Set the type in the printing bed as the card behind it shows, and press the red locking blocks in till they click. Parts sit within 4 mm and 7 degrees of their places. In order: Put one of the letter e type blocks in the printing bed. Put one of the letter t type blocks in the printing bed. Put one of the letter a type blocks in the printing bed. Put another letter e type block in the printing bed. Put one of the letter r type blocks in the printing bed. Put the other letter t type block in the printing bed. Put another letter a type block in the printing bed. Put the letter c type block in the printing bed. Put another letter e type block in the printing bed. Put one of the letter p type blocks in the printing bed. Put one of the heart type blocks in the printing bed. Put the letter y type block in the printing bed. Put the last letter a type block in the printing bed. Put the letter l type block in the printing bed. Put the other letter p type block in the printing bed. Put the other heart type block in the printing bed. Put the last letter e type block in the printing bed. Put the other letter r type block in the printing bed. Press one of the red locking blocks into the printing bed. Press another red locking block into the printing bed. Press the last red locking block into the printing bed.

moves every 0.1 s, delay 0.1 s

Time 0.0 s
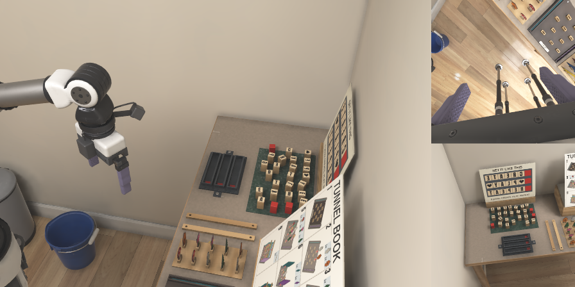C539 R446657422500600500571500429110e358626432

hold
B502502500
B507506499
B515512497
B524518495
B532523494
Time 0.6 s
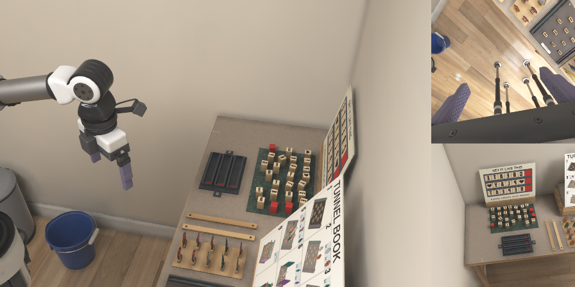C539 R446657426500600501570500429110e359625435

B538528494
B543533493
B548537491
B553539490
B556541490
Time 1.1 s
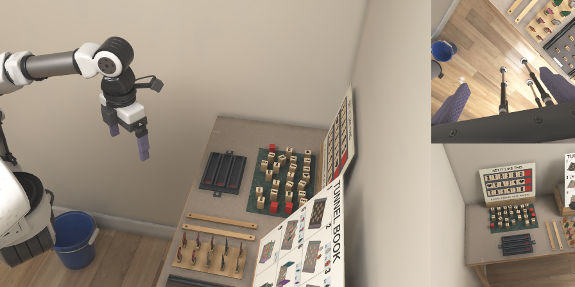C539 R453657451500600501568500427110e366625460

B557543490
B558544490
B557543490
B556542490
B553540490
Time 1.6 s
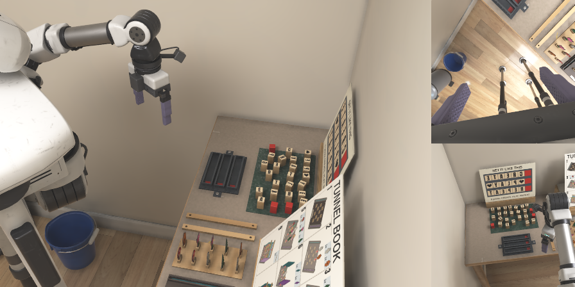C539 R463657484500600500566500424110e376625496

B549537491
B544533492
B539529493
B532524495
B525519496
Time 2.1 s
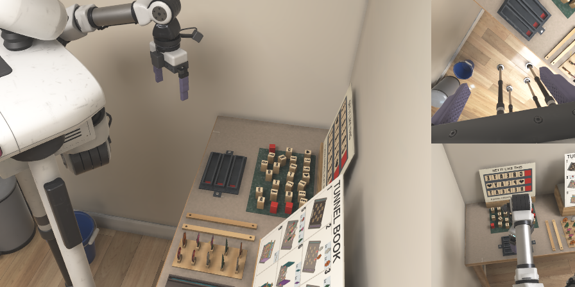C539 R473657510500600500563500423110e386626526

B517513497
B509507498
hold
hold
hold
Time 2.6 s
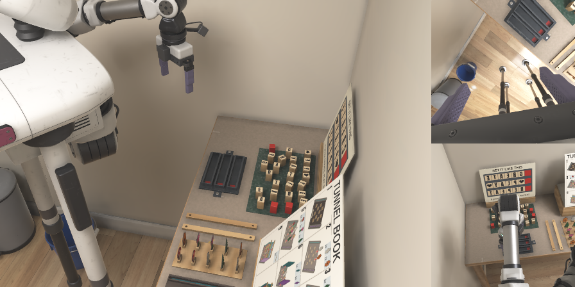C539 R475657517500600500563500422110e389626536

hold
hold
R506501497500499500500
R513503494500498500460
R525511489500495500460
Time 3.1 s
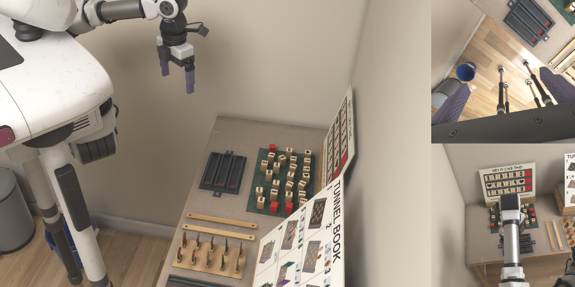C539 R476657516500600500563500423110e390625536

R536520484500492500460e536495511
R546528479499489499500e552507519
R552533476499488499460e562515522
R555536475499488499460e568521520
R556536475500488499460e568518512
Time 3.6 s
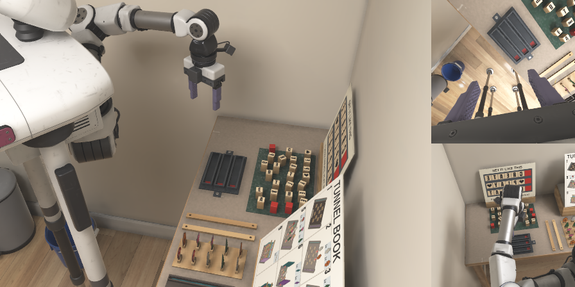C539 R498670506500600500575499434070e411626543

R556537474500487499460
R555537475500487499500e563515499
R555537475499487498500e563524497
R556538475499487498500e561523492
R556538475500487499500e559517485
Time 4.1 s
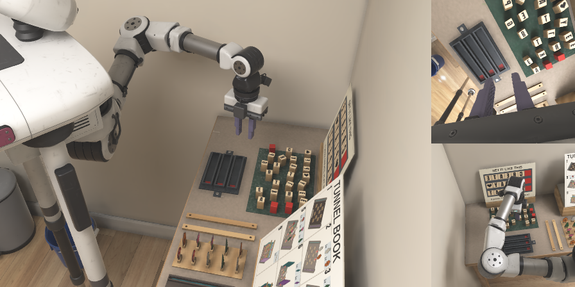C539 R526689493502600499588498453028e446634545

R555539475500488499500
R555540475500488498500
R555539476499487498500
R550536478499488498500
R543533481500490499500
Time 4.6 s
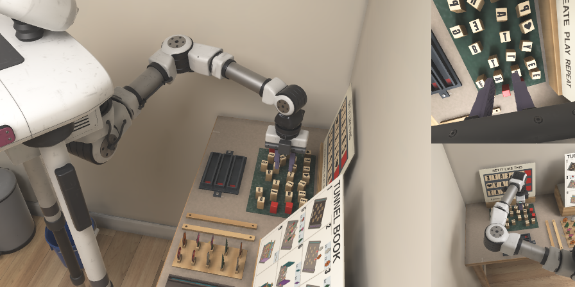C539 R554709480503600499597497474028e475644534

R531526487500493499500
R520519492500496499500
R510510498500498499500
hold
R500500500
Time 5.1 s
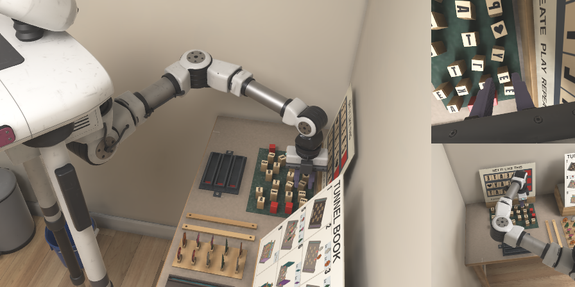C539 R566719475504600499598496483028e488651525

hold
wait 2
R500505497
R500511495500499499500
R500513495
R500512498
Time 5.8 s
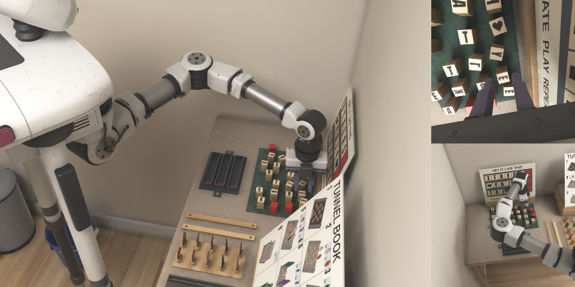C539 R566722473505600499599495484028e488652525

R500512500
R500514500
R500511500
R500507500500500500484
hold
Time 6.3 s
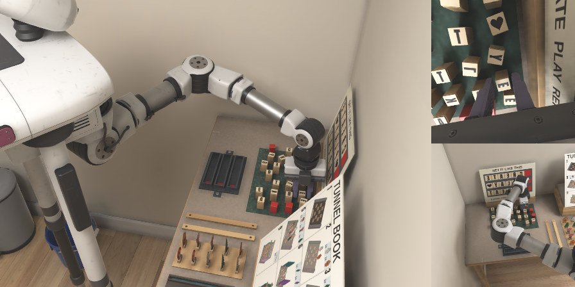C539 R566728473505600499599495484028e489655525

R500501500
hold
hold
hold
R500499500
R500492500
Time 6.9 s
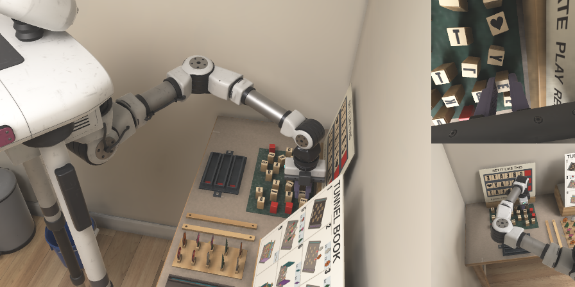C539 R566728473505600499599495484019e489656525

R500484500500500500504
R500476501
R500472501
R497477503500495501500
R494487506500488501500
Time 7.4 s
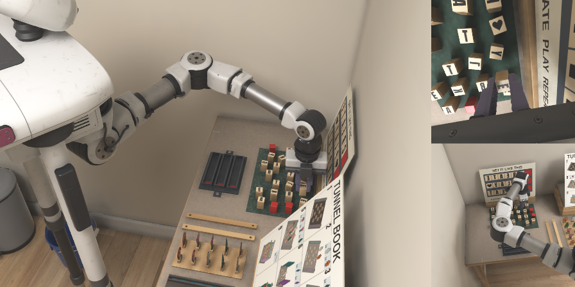C539 R566719473505600499599495484019e488651525

R488494511500476501500
R483495516500465500500
R477496521500455501500
R474497524500450501500
R473498526500447501500
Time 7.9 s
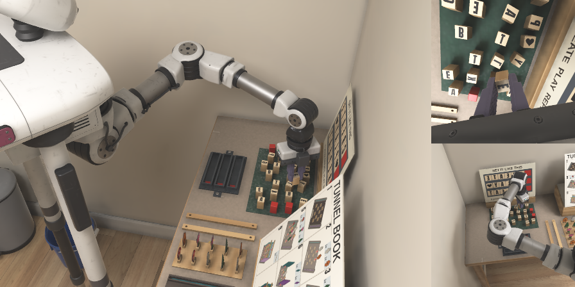C539 R559715480504600501595496532019e481646530

R472499526499446501500
R472499525499446501500
R473499525499446501500
R474500525500446501500
R473500525499446501500
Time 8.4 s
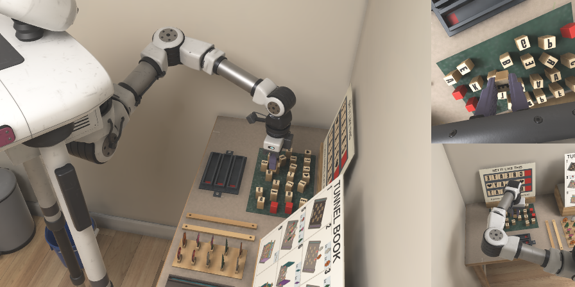C539 R545714493502600502529497596019e467639538

R472501525499446501500e468496513
R473501526499446500500e467504514
R473502525500446500500e466500512
R474502525500447500500e468495508
R476502522500452500500e469505510
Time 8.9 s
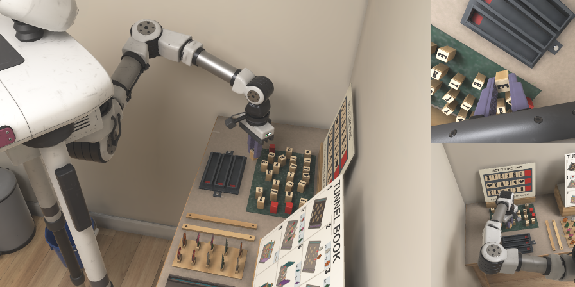C539 R531715507500600501437499578019e450636544

R479503520500459500500e474508508
R485505514500470500500
R491506508500481500500
R496505503500491500500
hold
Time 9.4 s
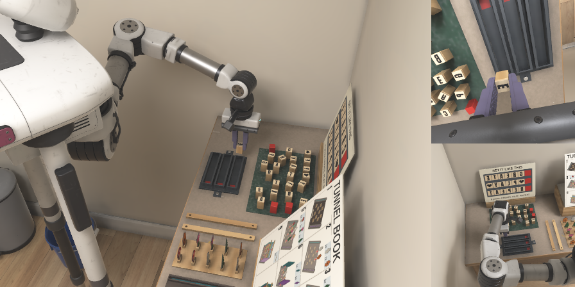C539 R522717515500600501403500524019e438637547

hold
hold
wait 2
R501507501
R501515501
R501519501500499500500
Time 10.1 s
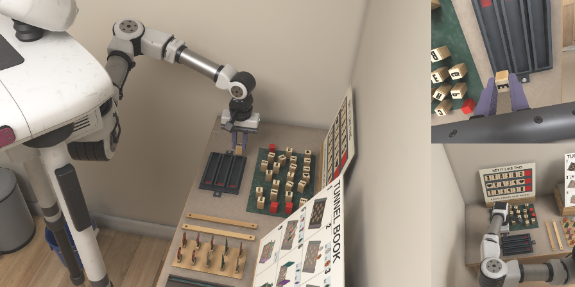C539 R522718516500600501402500522019e438638547

R501518501
R500514501500500500500
R500510501
R500506501
R500503502
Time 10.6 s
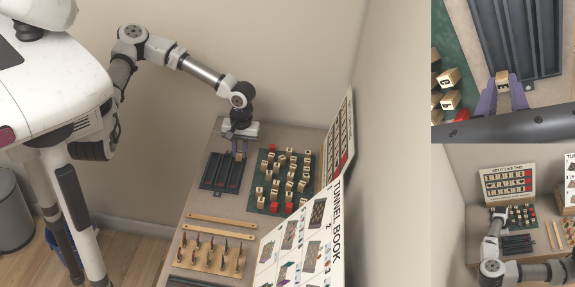C539 R522726516500600500402500522019e440642548

R500502501
hold
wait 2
R500500501500500500510
hold
hold
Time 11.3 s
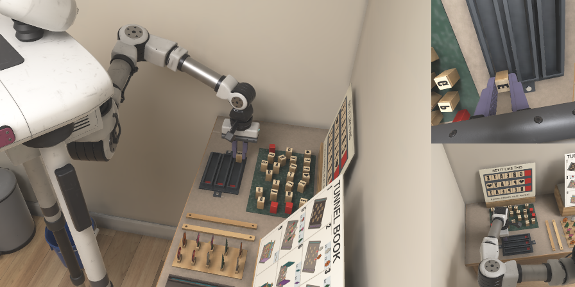C539 R522727517500600500402500522019e440643548

hold
hold
hold
R500494499
R500484500
R502479498500503500500
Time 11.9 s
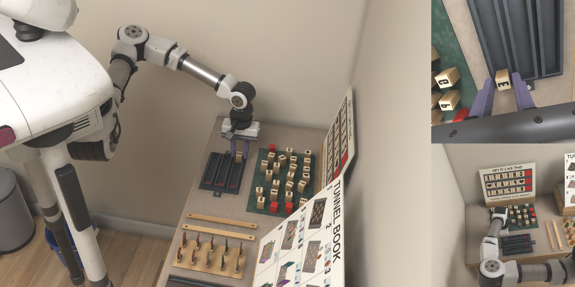C539 R522726517500600500402500522029e440642548

R505483494500508500500
R511490487500518500500
R518494479500530500500
R525496471500542500500
R529497465500550500500
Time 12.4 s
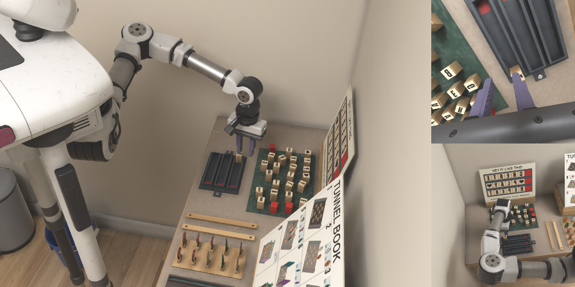C539 R527719510500600500414500552029e444640547

R532498462500554500500
R533499462500555499500
R531500464499552499500
R527502468499547500500
R522504474500537500500
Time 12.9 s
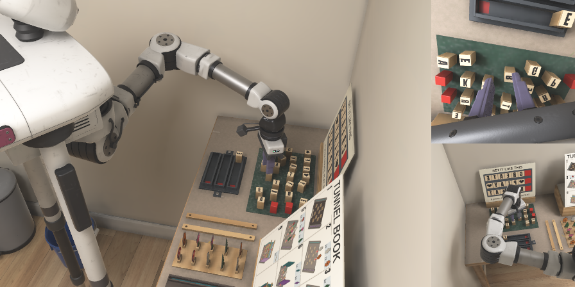C539 R543718491500600500491500600029e465645541

R515507482500525499500
R508506491500514499500
R503504497
hold
hold
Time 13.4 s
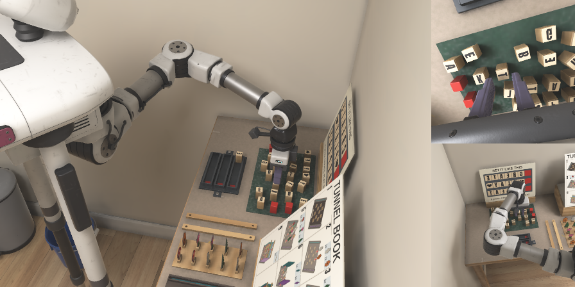C539 R549721484500600500524500597029e474649536

hold
R499506500
R499512500
R499516500
R500515500
R500511500
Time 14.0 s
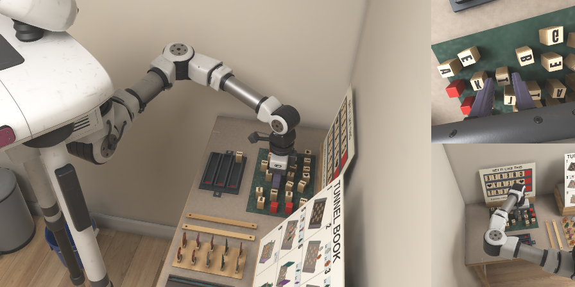C539 R549726484500600500523500597029e474651536

R500507500500500500483
hold
hold
hold
R500498499
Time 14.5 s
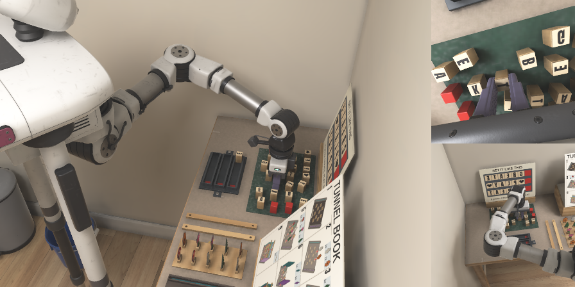C539 R549728484500600500523500597019e475653536

R500492500
R500484500500500500504
R500476500
R500472501500501500500
R497477504500505500500
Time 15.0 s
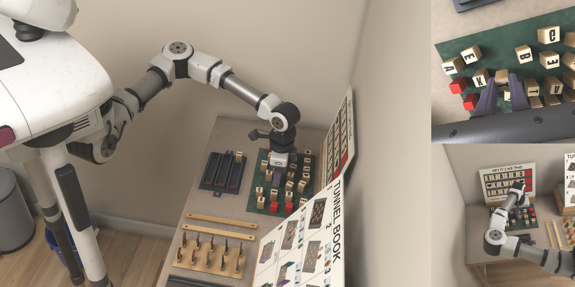C539 R549721484501600500523500597019e474649536

R492485507500512500500
R484492514500524501500
R478494520500535500500
R472496526500545500500
R467498529500551500500
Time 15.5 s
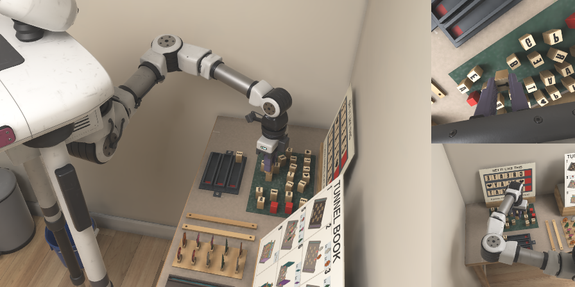C539 R541714491501600500559499581019e467646540

R465499530500553500500
R466500530500553500500
R470502527500549500500
R474503524500542501500
R481506517500531501500
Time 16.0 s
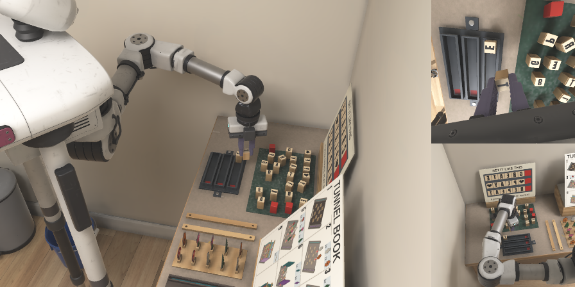C539 R525714506501600500600499503019e445649549

R488508510500520500500
R495507504500509500500
hold
R500500500
hold
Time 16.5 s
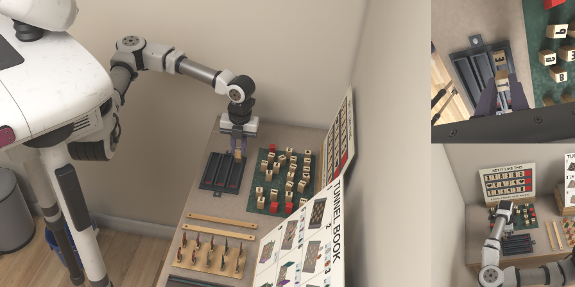C539 R520717510500600500598500479019e438652551

R500501500
R500508501
R501516502
R501519502e502513501
R501518501
R500514501
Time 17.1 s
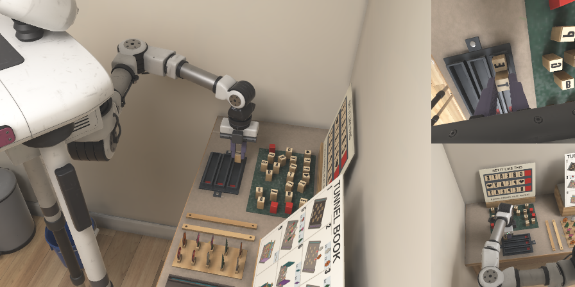C539 R521723511500600500598500479019e438655551

R500510502
R500506502
R500504501
R500502501
hold
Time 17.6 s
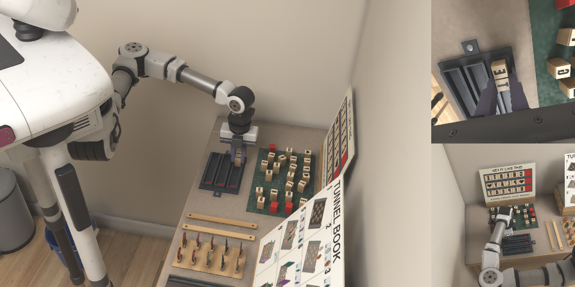C539 R521727512500600500598500479019e439658551

hold
R500500500501500500510
R500500500501500500508
R500500500500500500500
hold
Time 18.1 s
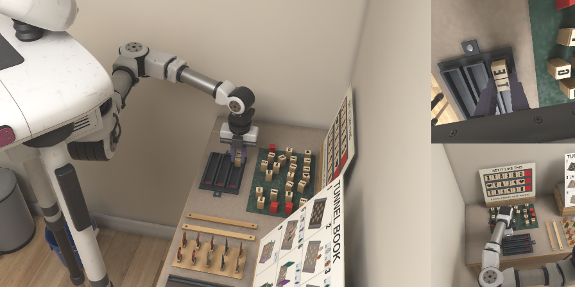C539 R521727512500600501598500479027e439658551

R500498500
R500489500
R501480500
R505480500500495500500
R512487500500488500500
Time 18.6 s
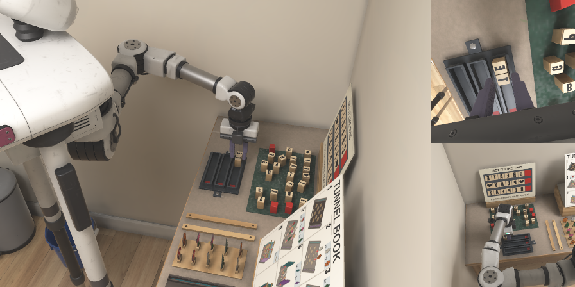C539 R521722512500600500598500479027e438655551

R524492501500476500500
R535495501500465500500
R544497501500455500500
R549498501500449500500
R552499501500446500500
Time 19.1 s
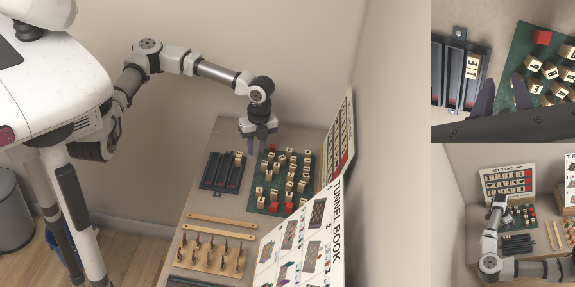C539 R537718512500600500593500536027e450653548

R552500502501446500500
R547501502501451500500
R541503501501458499500
R529506501500470499500
R518508501500481499500
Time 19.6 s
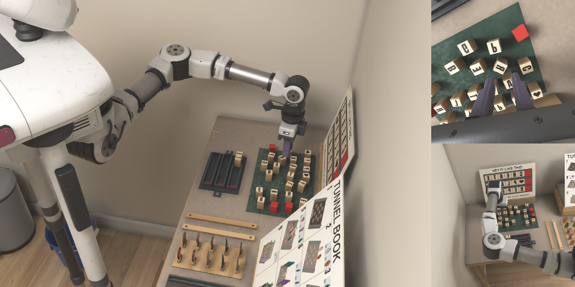C539 R561719512500600500534500594027e472653538

R508506501500491500500
hold
R500500500
hold
R500501500
R499506499500499500500
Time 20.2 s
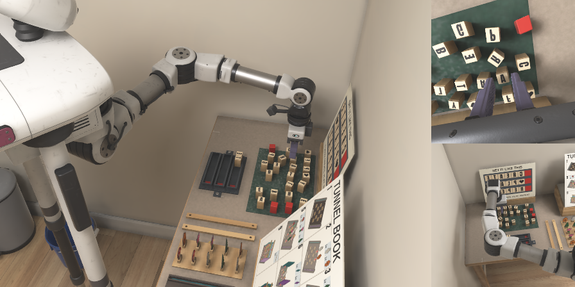C539 R564721512500600500523500597027e476654536

R498512499
R499516499500499500500
R500515500
R500511500
R500507500501500499485
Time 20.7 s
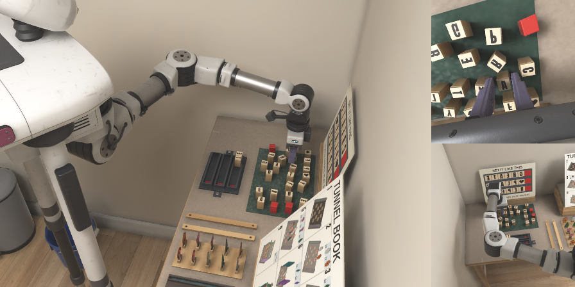C539 R564726512500600500521500598027e476657536

hold
R500501500500500500500
hold
hold
hold
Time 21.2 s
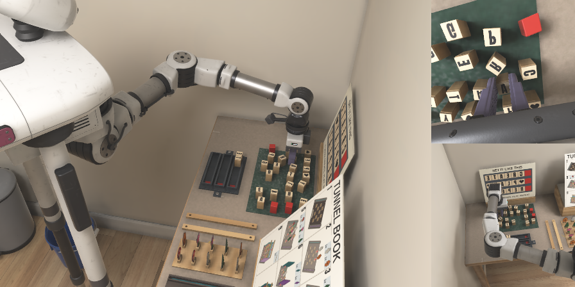C539 R564728512500600501521499598019e476657536

R500499500
R500492500500500500504
R500484500
R500475500
R500472500500501500500
R497477500500505500500
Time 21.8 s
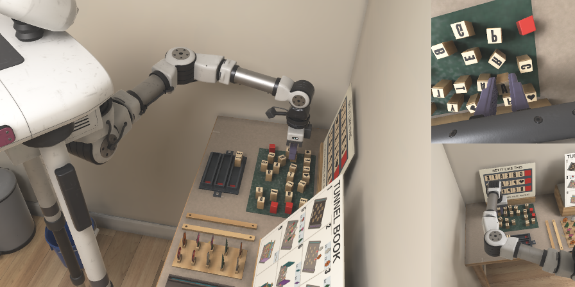C539 R564721512501600501521499598019e476654536

R494487499500512500500
R488493497500524500500
R483496496500535501500e486504509
R478497496500545501500e482504511
R475497494500552500500
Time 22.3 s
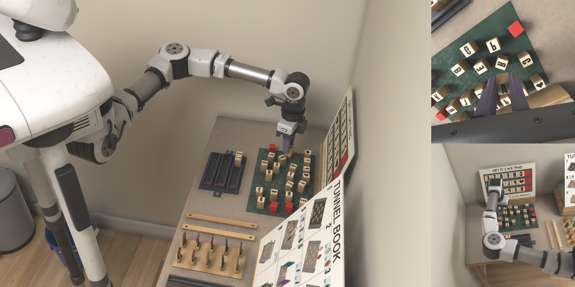C539 R558715511500600501558499582019e472652538

R474497494500554500500
R474498494500555501500
R474499495499555501500
R473499494499555501500
R473499494500554500500
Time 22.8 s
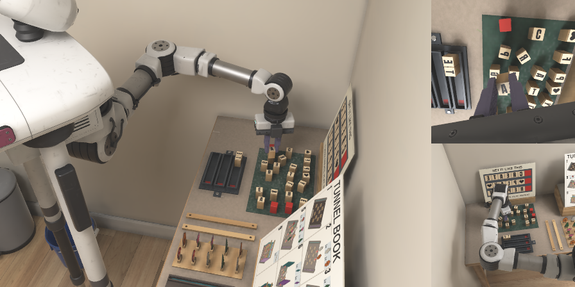C539 R544714508500600501600500498019e461652544

R474500494500555500500
R474501494500555500500
R474501494500555501500
R474501495500555501500
R474502495500554501500
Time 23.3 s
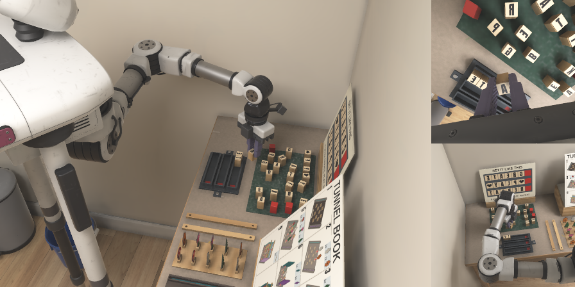C539 R531714505501600501554501416019e451654548

R476503495500549500500
R480504495500542500500
R486505496500531500500
R491506498500519501500
R495504499500509501500
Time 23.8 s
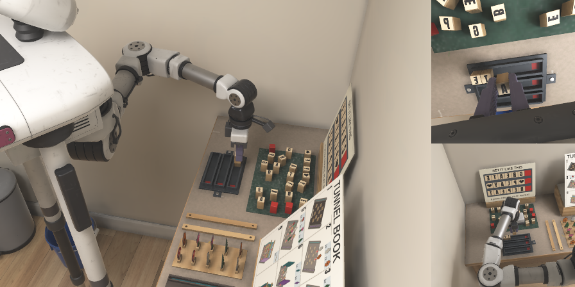C539 R521716503501600501483501401019e442656550

R499502500
hold
hold
R500508500
R501517500500500499500
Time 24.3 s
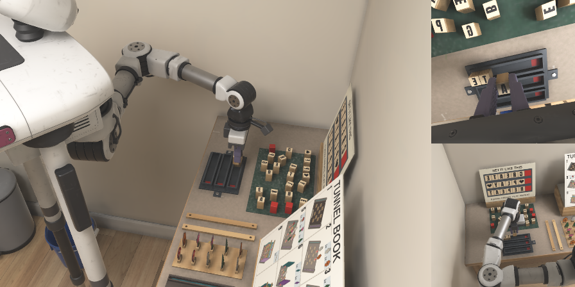C539 R520717503500600501479501402019e442657550

R501520500
R500518500
R500514500
R500510500
R500506500
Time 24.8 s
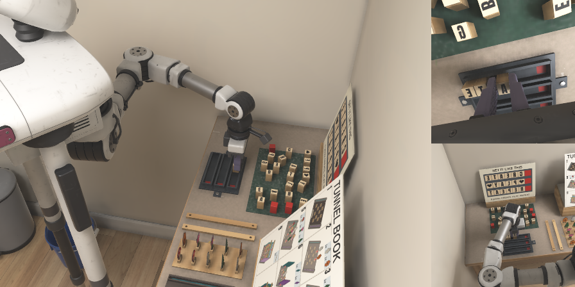C539 R520726503501600501479501402019e442661551

R500504500
hold
hold
hold
R500500500499500500510
R500500500499500500506
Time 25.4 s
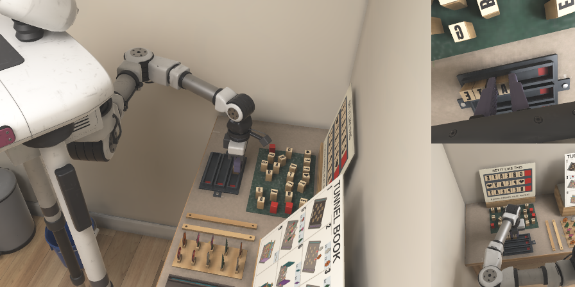C539 R520728503501600501479501402019e442662551

hold
hold
R500494500
R500484500
R502479497
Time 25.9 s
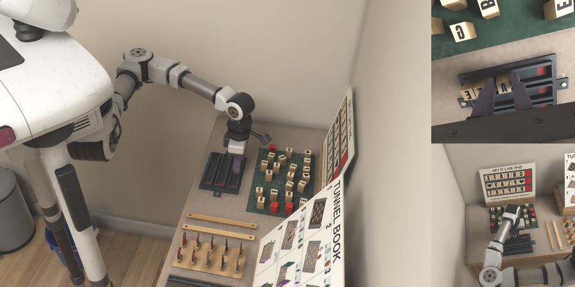C539 R520726503501600500479500402025e442662551

R505481491501499500500e511494497
R512488480501497500503e522496495
R519493467500495500500
R525496457500494500500
R526499454500493501500
